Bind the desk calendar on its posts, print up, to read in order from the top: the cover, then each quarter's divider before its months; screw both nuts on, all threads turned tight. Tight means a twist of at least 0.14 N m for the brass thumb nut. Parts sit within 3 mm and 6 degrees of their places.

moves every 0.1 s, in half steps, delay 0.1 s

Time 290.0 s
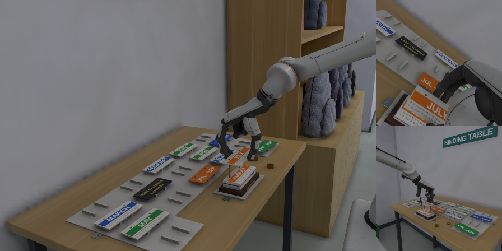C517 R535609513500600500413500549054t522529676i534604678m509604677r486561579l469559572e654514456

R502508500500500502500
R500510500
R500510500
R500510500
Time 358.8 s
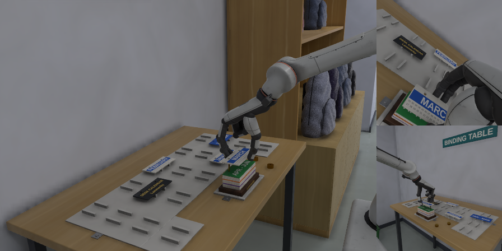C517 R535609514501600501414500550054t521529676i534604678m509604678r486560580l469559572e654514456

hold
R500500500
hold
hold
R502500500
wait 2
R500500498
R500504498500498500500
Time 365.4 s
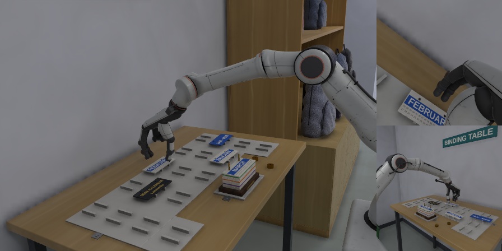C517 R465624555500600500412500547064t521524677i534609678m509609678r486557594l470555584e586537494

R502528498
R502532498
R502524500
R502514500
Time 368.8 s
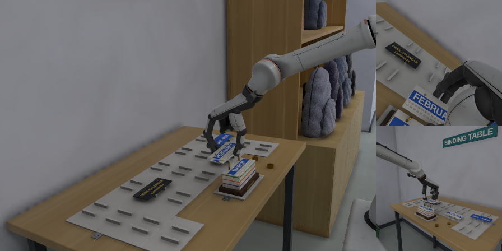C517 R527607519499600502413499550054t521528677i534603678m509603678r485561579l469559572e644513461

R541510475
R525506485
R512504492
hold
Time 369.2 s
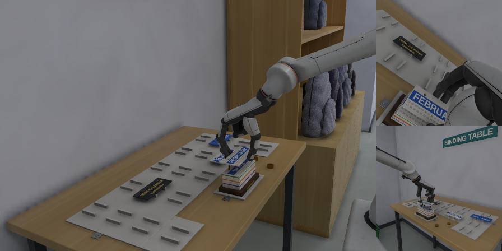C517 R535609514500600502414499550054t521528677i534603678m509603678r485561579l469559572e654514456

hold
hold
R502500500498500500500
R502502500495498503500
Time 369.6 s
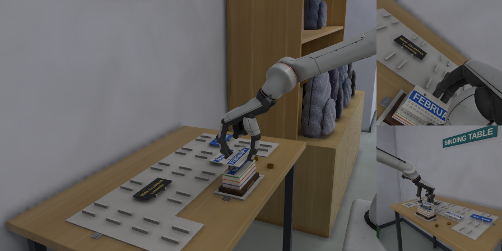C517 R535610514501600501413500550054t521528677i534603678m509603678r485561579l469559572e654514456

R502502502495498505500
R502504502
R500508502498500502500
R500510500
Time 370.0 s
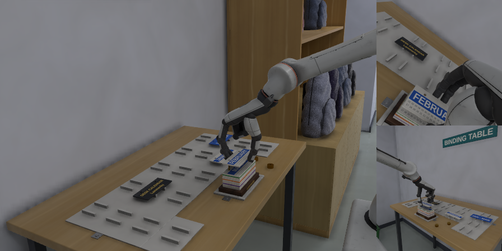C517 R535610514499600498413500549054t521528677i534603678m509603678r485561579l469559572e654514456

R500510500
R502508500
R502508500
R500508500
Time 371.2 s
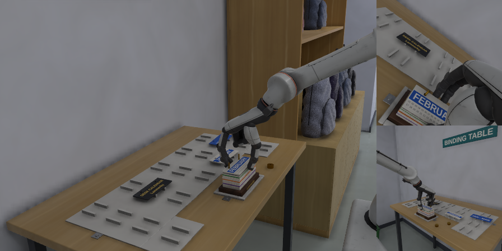C517 R535617514499600498413500549054t521528677i534603678m509603678r485561579l469559572e651514457

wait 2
R500502500t500504500i499498500m500498500
Rt500499500i500499500m500499500l500500501
R502500500i500501500m500501500l500500501
R502496500t500499500i500502500m500502500l501500500
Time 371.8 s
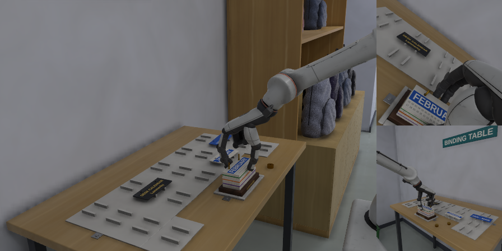C517 R535618514499600498413500549055t521527677i533604679m509603678r485561579l469559572e651514458

R502486500t500498500i500503500m500503500l501500500
R500472502t500497500i500503500m500503500
R499450506t500497500i500505500m500504500r500499502l500499502
R499432516r500500505l500500504
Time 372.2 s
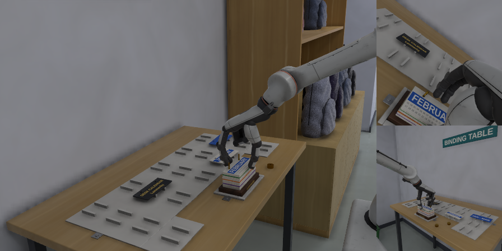C517 R535615514499600498413500549060t521525677i533606679m509606678r485561580l469559573e652514457

R497442548502500500500i500502500r500499506l500499505
R492468582r501495506l502496506
R489490598500502498500r501496506l501497507
R491498602r500499506
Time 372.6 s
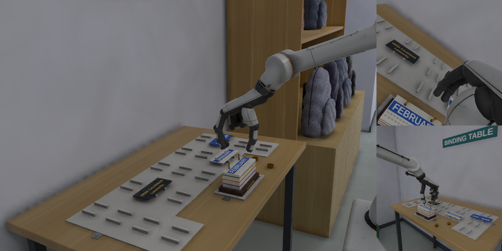C517 R533604524498600499413499549065t521523677i533610679m509609678r486559586l469557578e649514457

R491500602r500501505l500501504
R492504602502502500500r500500503l501500502
R493514600504504501500r500500502
R492526596
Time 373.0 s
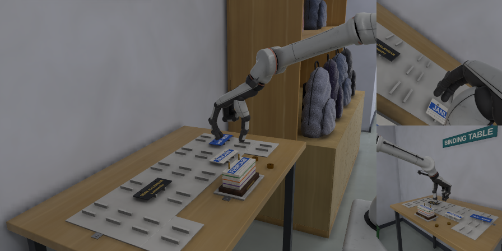C517 R531604546500600498414501550065t521523677i533610679m509609678r486557592l469556584e636513467

R492544586r500500501
R494560572504502501500
R496568550
R499562528504502501500
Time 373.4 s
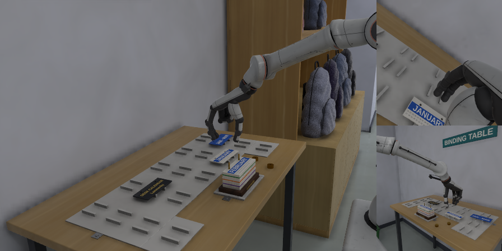C517 R528613565500600498414501551065t521523677i533610679m509609678r486557594l470555584e625515480

R502546511
R502526502502502500500
R502512500
hold
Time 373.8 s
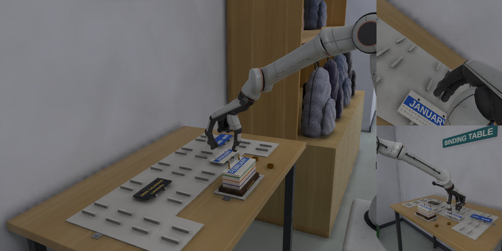C517 R528623569500600499415500552065t521523677i533610679m509609678r486557594l470555584e621517485

hold
hold
hold
R501508496
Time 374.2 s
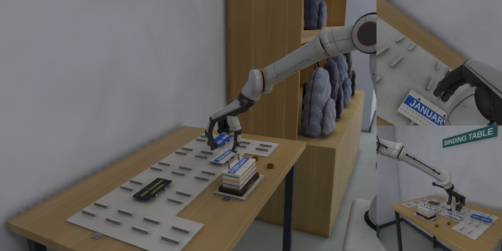C517 R528624569500600500415500552065t521523677i533610679m509609678r486557594l470555584e621517485

R501518496
R501528496
R500530498
R502522498
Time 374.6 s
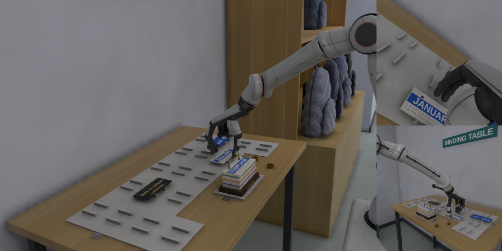C517 R528629568500600500415500552065t521523677i533610679m509609678r486557594l470555584e620518486

R502512498
R502506498502500500500
hold
hold
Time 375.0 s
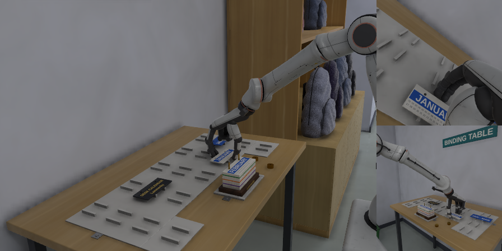C517 R528631568500600500415500552065t521523677i533610679m509609678r486557594l470555584e619518487

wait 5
Rt500505500i500494500m500495500
hold
Rt500505500i500494500m500495500
R500498498t500505500i500493500m500495500
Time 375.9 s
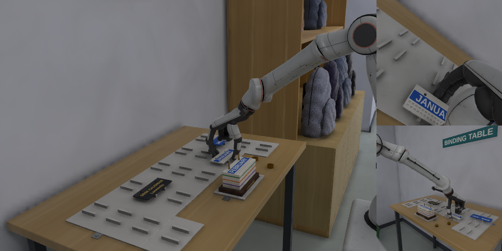C517 R528631568500600500415500552058t521525677i533605679m509605678r486557594l470555584e619518487

Rt501500500i500493500m500495500
Rt501502499i500498499m500499499
Rt501507499i500498499m500499499r500501498l500500499
Rt501511498i500498499m500499499r500500496l501500496
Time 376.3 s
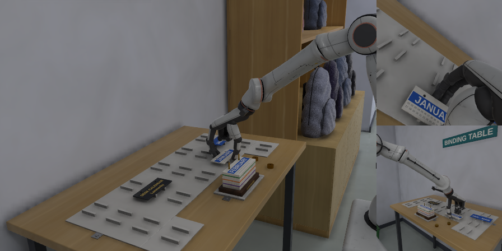C517 R528631568500600500415500552055t521525677i534601678m509602678r486557594l470555584e619518487

R502490500r500500496l501501496
R502478500t500509499i499495499m500497499r500500496l501501496
R501456494t500508499m500496499r500500496l501501496
R503430484r500500496
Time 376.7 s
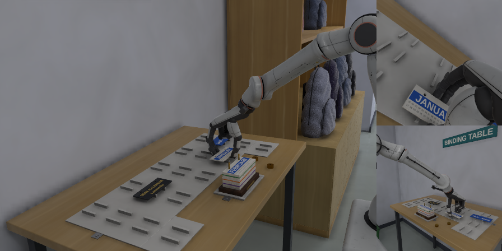C517 R528629568500600500415500552054t521528676i534603678m509603678r486557589l470556580e620518486

R504414468r500501496l500501497
R506414446500498498500r499501496l500501497
R508428424
R511446410r499501496l500501497
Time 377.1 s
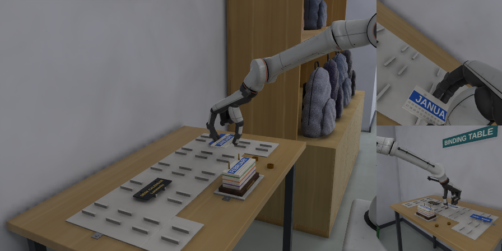C517 R529611560500600501414499552054t521527676i534602678m509603678r486558584l470558576e627515477

R513468399
R512492394498498500500
R511508392r500502499l500501499
R512514394498498498500
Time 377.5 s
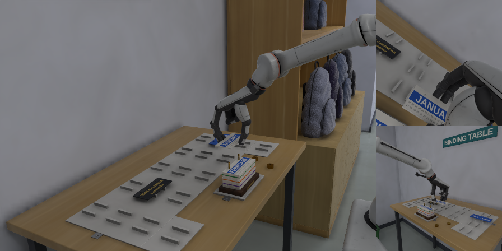C517 R532606538500600502414499551054t521527676i533602678m509603678r486558581l469558573e639513464

R511514398
R510512414r500502499
R508510436496498499500
R504506456
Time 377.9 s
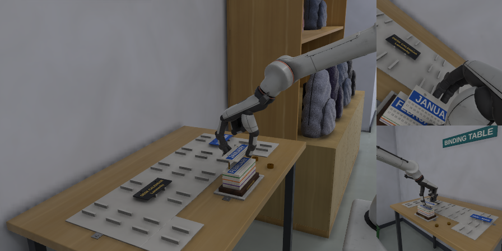C517 R534609518500600502414499551054t521527676i533602678m509603678r486561580l469559573e651514457

R503502476
R502500492498498498500
hold
R500500500
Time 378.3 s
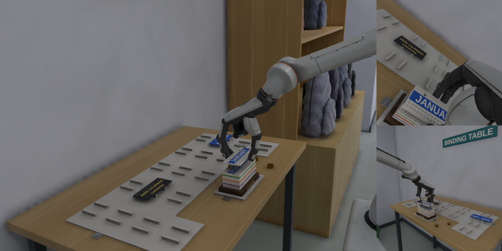C517 R535609514501600501413500550054t521527676i533602678m509603678r486561580l469559573e654514456

hold
hold
R500502502500502502500
R500504502
R500508500
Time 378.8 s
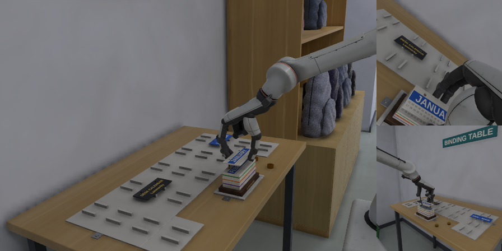C517 R535610514501600501414500550054t521527676i533602678m509603678r486561580l469559573e654514456

R500510500500500502500
R500510500
R502510500
R500510500
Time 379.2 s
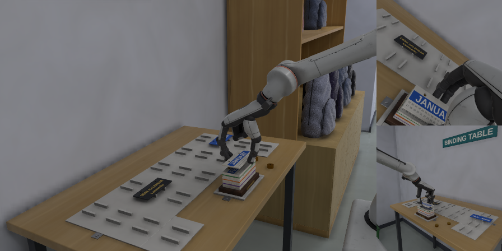C517 R535612514500600500414499551054t521527676i533602678m509603678r486561580l469559573e653514457

R500510500
R502510500
R502510500
R502508500
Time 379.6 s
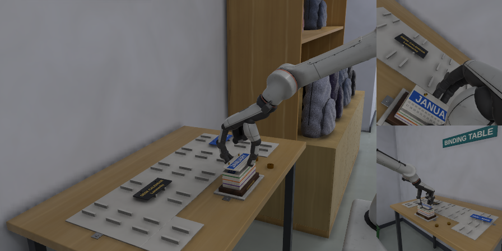C517 R535614514500600500414499551054t521527676i533602678m509603678r486561580l469559573e653514457

R500508500
R500510500
R502508500
hold
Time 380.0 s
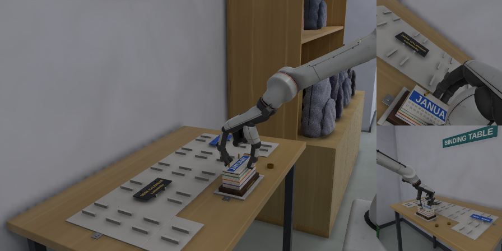C517 R535616514500600500414499551054t521527676i533602678m509603678r486561580l469559573e652514457

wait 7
R500500500t501505500i500497500m500498500
Rt500501500i500499500m500499500
Rt500499500i500501500m500501500
R502496500t500499500i500502500m500502500
R502486500t500498500i500503500m500503500
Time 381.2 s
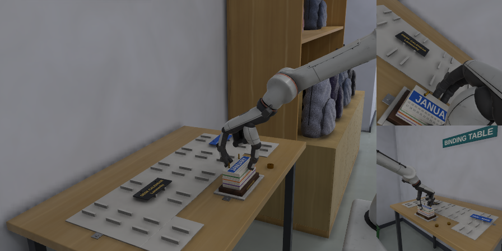C517 R535617514500600500414499551056t521526677i534603678m509604678r486561580l469559573e652514457

R499470504t500497500i500503500m500503500
R499446514t500497500i500504500m500504500r500499501l500499501
R500430531t500499500i500504500r500496504l501497504
R500446563r500495506l500498504
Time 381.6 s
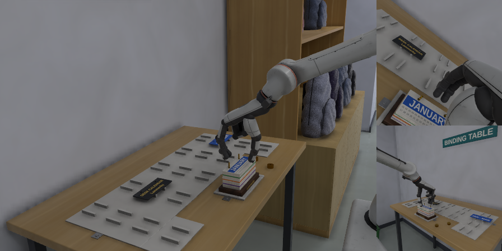C517 R534608516499600501414499551063t521523677i534607678m509608678r486560580l469559573e653514456

R496478593500498500500m500501500r500498509l501498508
R496498607r500500506l501499506
R497500609500498500500r500499504l501500504
R499500612r500500503l501500502
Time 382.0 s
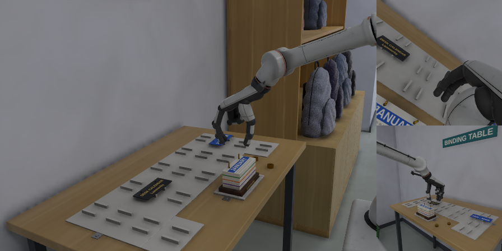C517 R533603535500600500413500549064t521523677i534609678m509609678r486557589l469556581e645513460

R499502612502498500500r500500503l500500503
R497504609r500500503
R498508607502498500500r500500502
R499514610
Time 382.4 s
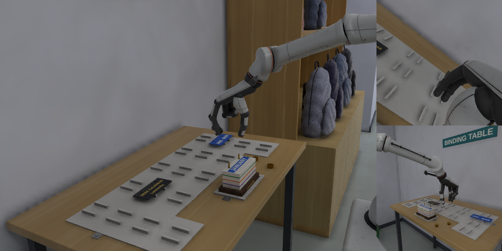C517 R532604559500600499412500548064t521523677i534609678m509609678r486557593l469556584e632513472

R500518608
R498518607502500500500l501499500
R496518605502498500500
R498518604
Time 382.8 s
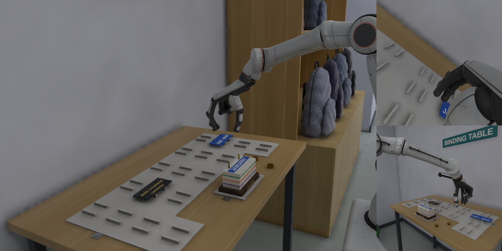C517 R531608583501600499411501547064t521523677i534609678m509609678r486557593l470555584e621518489

R498518606504498503500
R498524604
R498534597
R499546577502500500500
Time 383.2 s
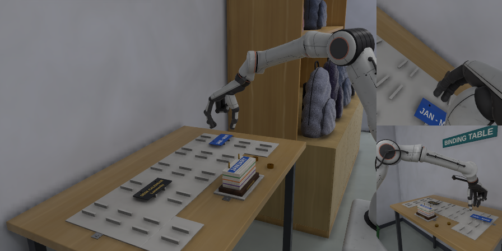C517 R530613606500600499411501545064t521523677i534609678m509609678r486557593l470555584e614528506

R498550553
R499540526504500501500
R498526508
R500510498
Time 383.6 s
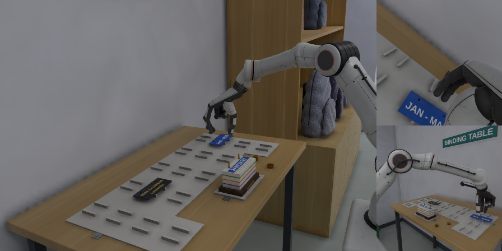C517 R529623617501600499410501544064t521524677i534609678m509609678r486557593l470555584e610537518

R500502498
hold
hold
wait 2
R499498496
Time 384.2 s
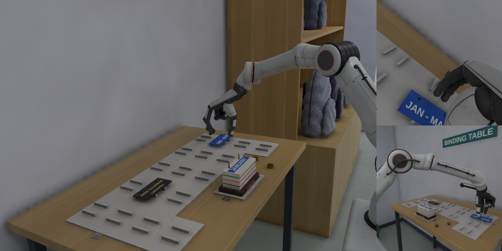C517 R529624617500600500411500545064t521523677i534609678m509609678r486557593l470555584e610537518

hold
hold
hold
R502506498
R502516498
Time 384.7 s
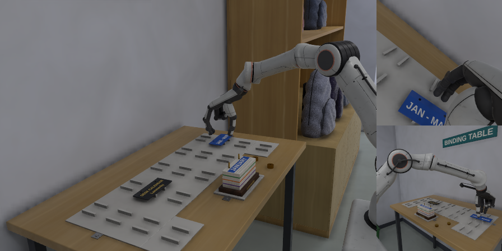C517 R529624616500600500411500545064t521523677i534609678m509609678r486557593l470555584e610537518

R502526498500498500500
R500528498
R500522498
R500512498
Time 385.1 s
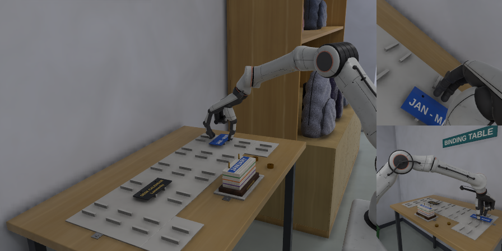C517 R529630616500600500410500544064t521523677i534609678m509609678r486557593l470555584e609538519

R502504498
hold
hold
R500498498
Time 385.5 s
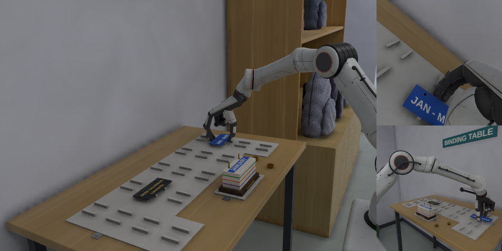C517 R529632616500600500410500544064t521523677i534609678m509609678r486557593l470555584e609539519

Rt501503500i500496500m500497500
Rt501505500i500494500m500495500
Ri500494500m500495500
Rt500504500i500494500m500495500
Rt500499500i500499500m500495500
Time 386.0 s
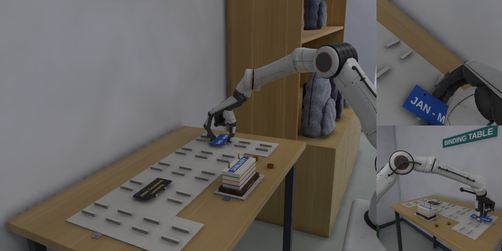C517 R529632616500600500410500544056t521527677i534604678m509605678r486557593l470555584e609539519

Rt500501500i500498500m500499500
Rt500506499i500497499m500499499r500501499l500501499
Rt501510499i499495499m500499499r500500496l501500496
R500496498m500498499l501501496
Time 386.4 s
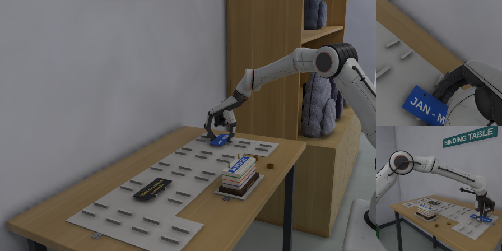C517 R529632616500600500410500544055t521527677i534603678m509603678r486557593l470556584e609539519

R500486498m500496499r500500496l501501496
R501470496i500495499r500500496l501501496
R503446486r499500496
R502430470r499501496l500501497
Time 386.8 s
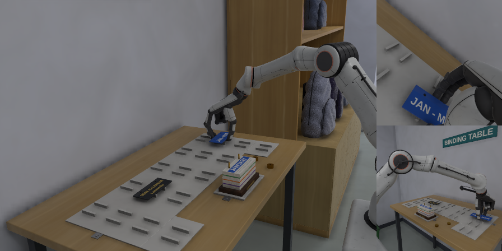C517 R529628616500600500410500544054t521527677i534603678m509603678r487557587l471557578e609538518

R502436439500502500500r500501496l500501497
R503454411
R505468399500502500500r500501496l500501497
R504472397
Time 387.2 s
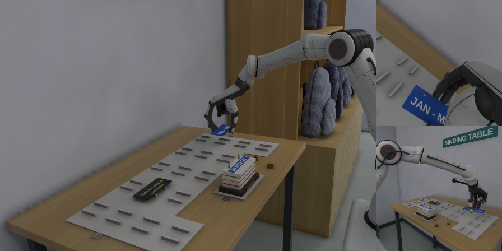C517 R530616602500600501411499545054t521527677i534602678m509603678r487557583l470558575e613528507

R504474397498502498500
R504472397r499502499l500501499
R506472397
R506474397498502500500
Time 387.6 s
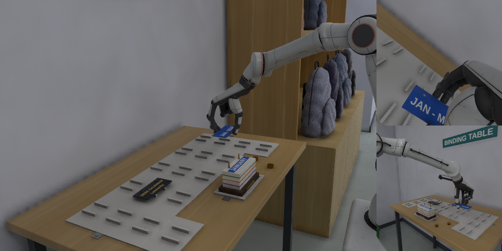C517 R531610580500600501411499546054t521527677i534602678m509603678r486559580l469559573e621518490

R504476395r500502499l500500499
R504480395
R504490395498502498500
R504500395
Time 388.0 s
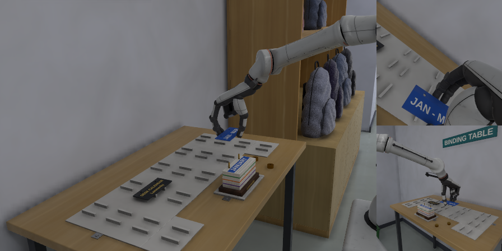C517 R532605557500600502412499548054t521527677i534602678m509603678r486561579l468559572e631514473

R504506395
R504510395
R504512397498502500500
R505512399
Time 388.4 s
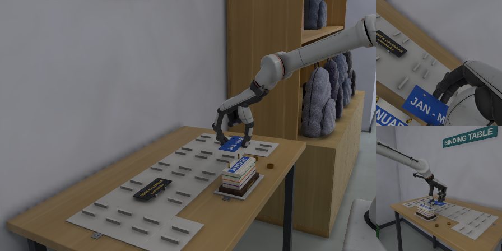C517 R534607534500600502413499549054t521527677i534602678m509603678r486561579l468559572e642513462

R505510411
R503506429496500497500
R502504449
R500504469498500500500
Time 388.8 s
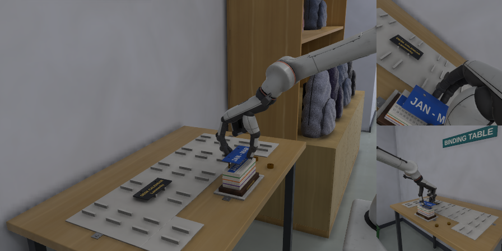C517 R535609516501600502413500550054t521527677i534602678m509603678r486561579l468559572e652514456

R500502488
R500500498498500500500
hold
hold
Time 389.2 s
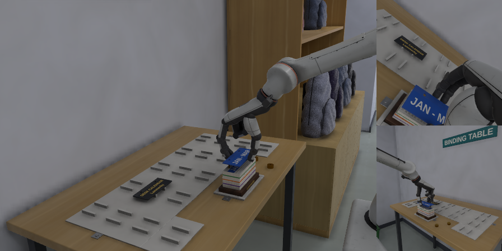C517 R535609514500600501413500550054t521527677i534602678m509603678r486561579l468559572e654514456

hold
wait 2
R502500502
hold
hold
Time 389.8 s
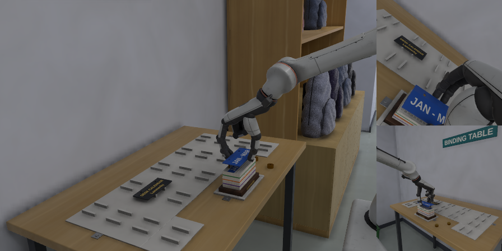C517 R535609514501600501413500550054t521527677i534602678m509603678r486561579l468559572e654514456

hold
R500502500
R500504500498500500500
R500504502
R500506502498502500500
R500508500
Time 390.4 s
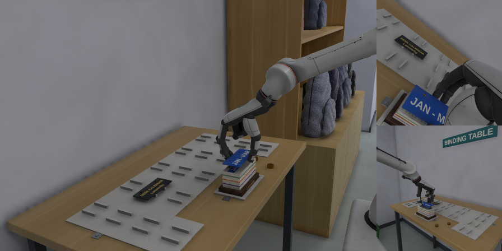C517 R535610514501600500413501550054t521527677i534602678m509603678r486561579l468559572e653514457

R502510500
R502510500
R502510500
R500508500
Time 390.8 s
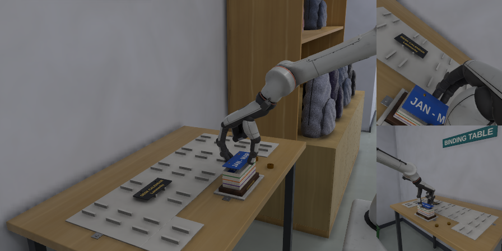C517 R535613514501600500414501551054t521527677i534602678m509603678r486561579l468559572e652514457

R500508500
R500510500
R502510500
R502506500
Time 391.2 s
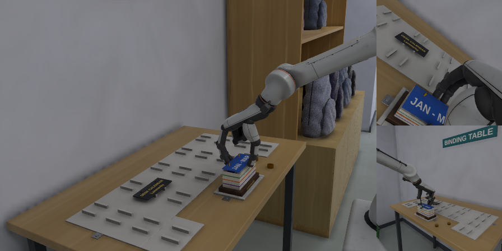C517 R535615514501600500414501551054t521527677i534602678m509603678r486561579l468559572e651514458

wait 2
R500502500t501504500i500498500m500499500
Rt500499500i500499500m500499500
Ri500501500m500501500
R502496500t500499500i500502500m500502500
R502488500t500498500i500503500m500503500
